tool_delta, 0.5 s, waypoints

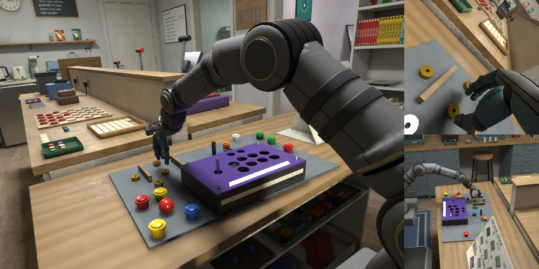R -133 298 698, 0 100 0, -51 0 86, 34, tips 13 16 105, 20 63 106, 6 63 105. Base. Camera 358, -2 31 95, 100 6 0

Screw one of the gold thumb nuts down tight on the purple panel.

R500499522500500500497t500503500i500497500m500497500 B500500500
